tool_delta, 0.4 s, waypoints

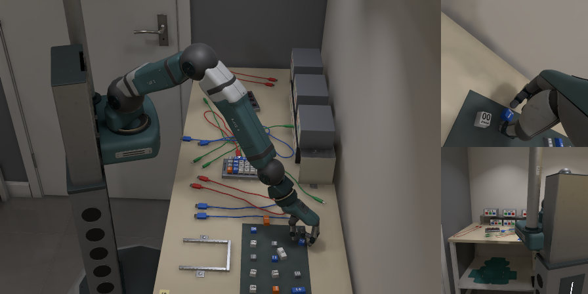R 239 1167 1108, -6 99 -12, 92 0 -39, 16, tips 15 25 125, 15 69 126, 7 44 74. Base. Camera 1184, 0 60 80, 100 0 0

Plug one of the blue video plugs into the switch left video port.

R500500501500500500491t500507500i500495500m500500500
